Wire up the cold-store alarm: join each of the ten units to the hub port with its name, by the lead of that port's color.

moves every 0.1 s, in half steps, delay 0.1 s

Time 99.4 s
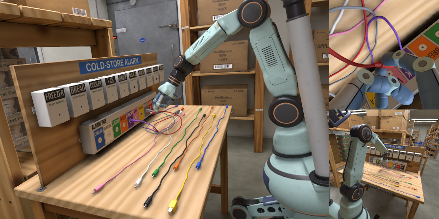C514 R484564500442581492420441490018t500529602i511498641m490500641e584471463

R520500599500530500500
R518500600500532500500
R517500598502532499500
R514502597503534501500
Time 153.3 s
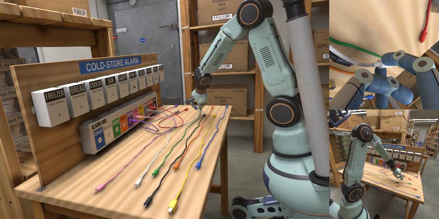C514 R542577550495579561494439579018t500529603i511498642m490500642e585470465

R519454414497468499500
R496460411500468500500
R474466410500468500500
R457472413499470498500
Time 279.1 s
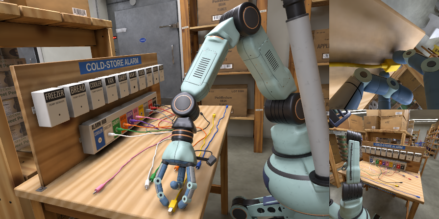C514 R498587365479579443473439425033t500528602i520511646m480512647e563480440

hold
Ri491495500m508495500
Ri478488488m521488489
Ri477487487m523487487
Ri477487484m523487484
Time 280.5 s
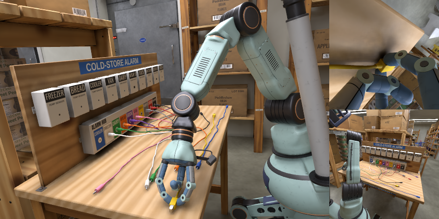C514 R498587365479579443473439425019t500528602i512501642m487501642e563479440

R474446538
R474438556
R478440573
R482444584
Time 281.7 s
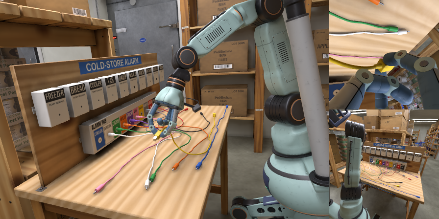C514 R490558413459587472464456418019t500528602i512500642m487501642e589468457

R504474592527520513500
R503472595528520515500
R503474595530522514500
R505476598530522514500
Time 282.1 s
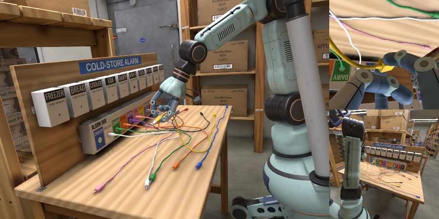C514 R490552434447585497455469416019t500528602i512500642m487501642e600467460

R506480600527522513500
R505480601527522513500
R504480599527520513500
R505482601530520514500
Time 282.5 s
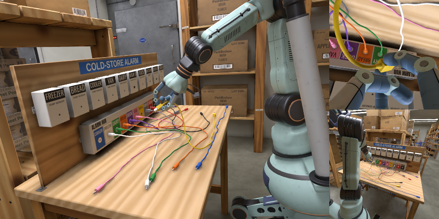C514 R491547457440577522444480419019t500528602i512500642m487501642e607466461

R507482602530522514500
R506484600527522513500
R505486601527522513500
R506488600530522514500
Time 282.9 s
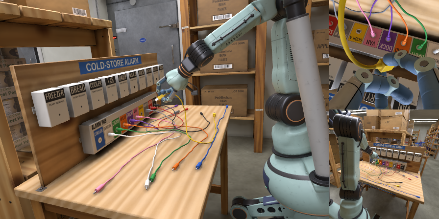C514 R493542480439564546434490426019t500528602i512500642m488501642e610466459

R506488600530522514500
R504488597527522513500
R504490597527522513500
R505492594528520515500
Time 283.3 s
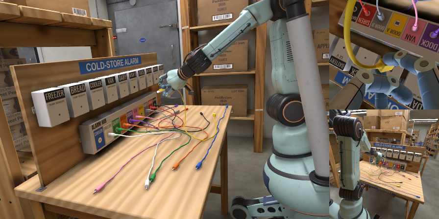C514 R494539503442546568423497436019t500528602i512500642m488501642e606466457

R504494592528520515500
R503494591530522514500
R501496587529522512500
R500496583527522513500
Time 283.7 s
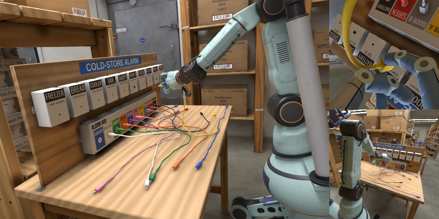C514 R496536523450524584414501449019t500528602i512500642m488501642e596467457

R502498579528522515500
R501500577527520513500
R498498584520514509500
R499498593510510505500
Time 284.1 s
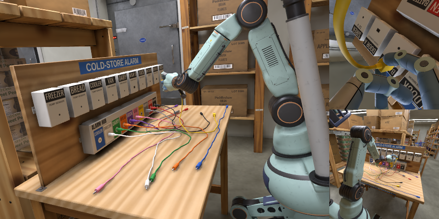C514 R496534541462502593407500462019t500528602i512500642m488501642e580471462

R500498590504504502500
R496502580
R491506557
R488506538
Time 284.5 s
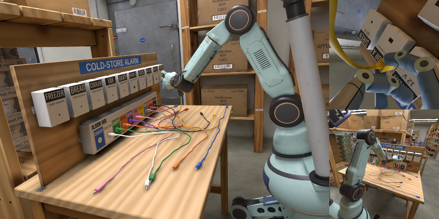C514 R496534560465499594406500465019t500528602i512500642m488501642e573475468

R493504519
hold
hold
hold
R498500501
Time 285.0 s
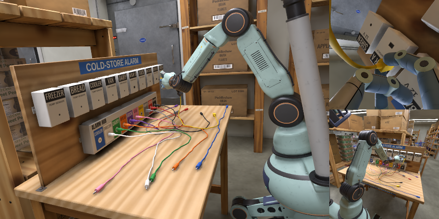C514 R495534563465499594406500465019t500528602i512500642m488501642e571477470

R498500508
R499502524500498500500
R498504542500496500500
R498504553501496502500
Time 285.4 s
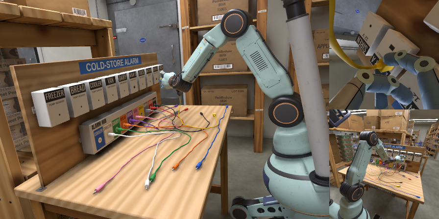C514 R494535567464499593407500464019t500528602i512500642m488501642e571477471

R498502553501496502500
R494502544502494499500
R489500528
R488502515500498500500
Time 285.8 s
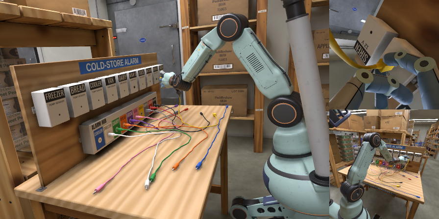C514 R493535577461498592408500461019t500528602i512500642m488501642e568480476

R487500506
R489498505
R489500505
R488502503
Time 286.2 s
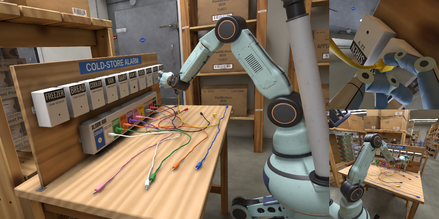C514 R490535579460498592408500460019t500528602i512500642m488500642e567481478

R490500504
hold
hold
hold
R492500503
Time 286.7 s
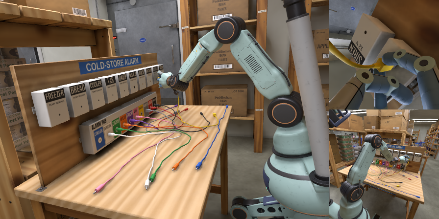C514 R489535579460498592408500460019t500528602i512498641m488499641e566482478

R489500502
hold
hold
hold
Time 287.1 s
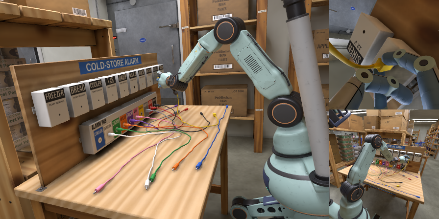C514 R489535579460498592408500460019t500528602i513498641m488498641e566482478

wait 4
R492500503
R489498505
R490500504
hold
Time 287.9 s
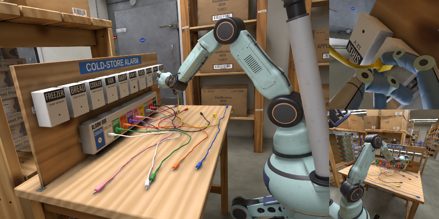C514 R488535579460498592408500460020t500528602i513496640m488497641e565483478

R497500502
R499500503
R499500503
hold
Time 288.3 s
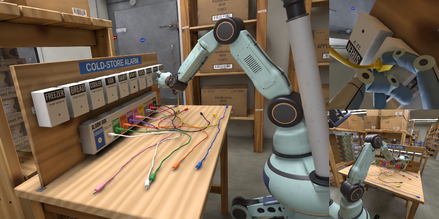C514 R488535579460498592408500460020t500528602i513497640m488497641e565482478

hold
Ri511507499m489507499
Ri511507498m489507498
Ri511507498m489507498
Ri514509500m485509501
Ri504507505m495507505
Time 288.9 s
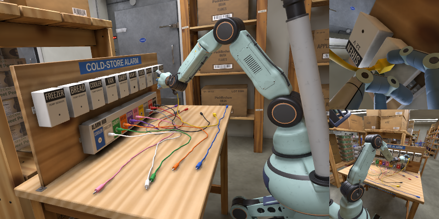C514 R488535579460498592408500460031t500528602i521502638m480503639e565483478

Ri497505506m502505506
Ri492502505m507503505
Ri494502504m506501503
Rm503501502
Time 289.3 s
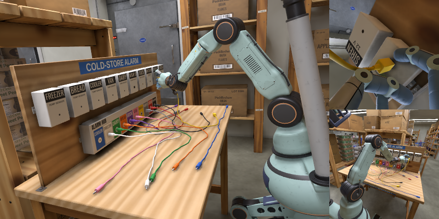C514 R488535579460498592408500460037t500528602i523510644m477510644e565483478

Ri499501502
Rm501501501
hold
hold
R502500496489500502500m501500500
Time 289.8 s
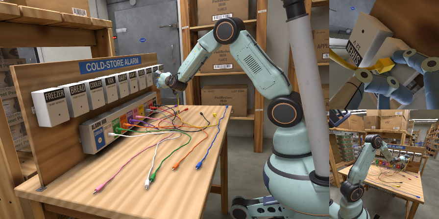C514 R488535579460498592408500460034t500528602i521511647m480511646e565483478

R505498497477502505500
R507494496470502509500
R507494496468502509500
R508494495465502508500
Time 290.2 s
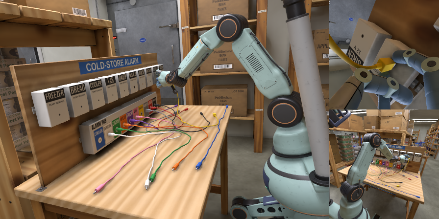C514 R489535579461509592408491461033t500528602i520511647m480511646e569480476

R508494495463502509500
R507492496465502508500
R506492498466502510500
R504494500470502509500
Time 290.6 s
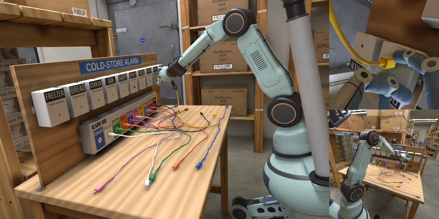C514 R490534578461530587409476467033t500528602i520511647m481511646e574476473

R503496498475502506500
R502496499480502506500
R501498502480500506500
R501498502482500505500
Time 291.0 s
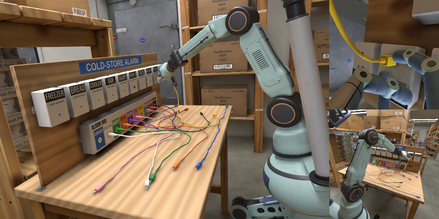C514 R491533577460544580410465474033t500528602i520511647m481511646e576475472

R501498502484502505500
R501500502484502505500
R501500502483502503500
R501498502482502505500
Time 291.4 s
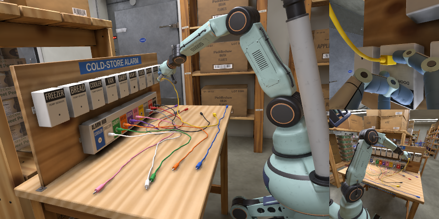C514 R491533577458552575412458479033t500528602i520511647m481511646e577475472

R501498502483500506500
R501500502480500506500
R500500504478502507500
R500500504472502508500
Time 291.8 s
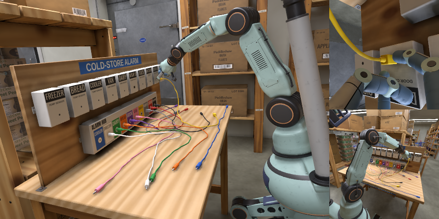C514 R491533577456560567413452486033t500528602i520511647m481511646e577475474

R500498504469502510500
R500500504465502512500
R499502506464502511500
R499502506464502511500
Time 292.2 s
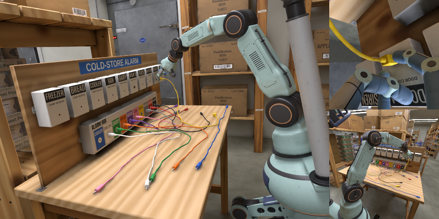C514 R491533578453570553417445499033t500528602i520511647m481511646e576477478

R500502507465502512500
R500502507464502514500
R499504506465502512500
R498504504471502511500
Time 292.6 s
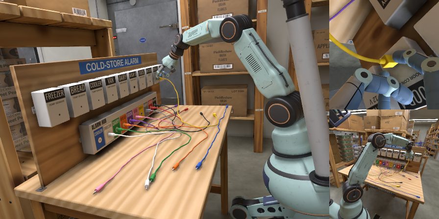C514 R491534579447578534422439516033t500528602i520511647m481511646e574481486

R499504503479502508500
R501502502488500503500
hold
R500500500498500501500
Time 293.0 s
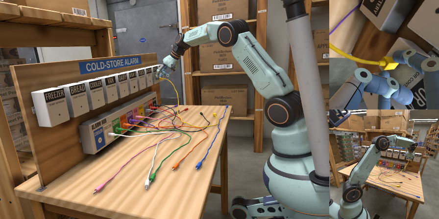C514 R491534579443579521426439527033t500528602i520511647m481511646e573485492

hold
hold
R501504497
R500508496
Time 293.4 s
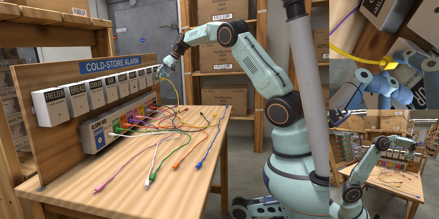C514 R491534579442579521426439527033t500528602i520511647m481511646e573485492

hold
hold
hold
Ri484492497m517490496
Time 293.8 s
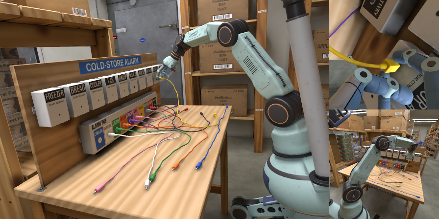C514 R491535578442579521426439527033t500528602i520511647m481511646e573484492

Ri477488488m522487488
Ri477488487m522487487
Ri476488484m523488483
Ri475492483m525492483
